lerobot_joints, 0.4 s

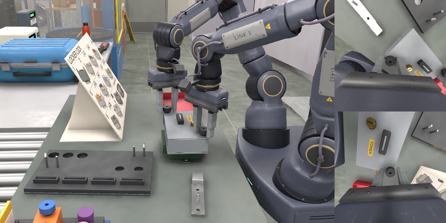R joints -2 24 30 100 -31 72 -66, 413 -93 105, 0 0 -100, 94 35 0, 36. L joints -34 14 2 114 -18 65 81, 330 70 104, 0 0 -100, 59 -81 0, 37. Torso joints 442. Base. Camera 515 888 505, -10 -92 -39, -100 10 2
{"right_j1.pos": -2.4, "right_j2.pos": 24.3, "right_j3.pos": 30.2, "right_j4.pos": 100.4, "right_j5.pos": -30.6, "right_j6.pos": 72.1, "right_j7.pos": -65.7, "right_grip.pos": 33, "left_j1.pos": -33.5, "left_j2.pos": 13.6, "left_j3.pos": 2.0, "left_j4.pos": 113.8, "left_j5.pos": -18.3, "left_j6.pos": 65.4, "left_j7.pos": 81.4, "left_grip.pos": 33, "t1.pos": 441.6, "forward.pos": 0.0, "left.pos": 0.0, "turn_left.pos": 0.0}

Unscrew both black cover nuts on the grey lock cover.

{"right_j1.pos": -10.1, "right_j2.pos": 22.8, "right_j3.pos": 20.2, "right_j4.pos": 100.5, "right_j5.pos": -26.7, "right_j6.pos": 70.4, "right_j7.pos": -16.3, "right_grip.pos": 33, "left_j1.pos": -27.9, "left_j2.pos": 13.9, "left_j3.pos": 8.9, "left_j4.pos": 113.7, "left_j5.pos": -20.1, "left_j6.pos": 66.0, "left_j7.pos": 30.8, "left_grip.pos": 33, "t1.pos": 441.6, "forward.pos": -0.1, "left.pos": -0.1, "turn_left.pos": 0.0}
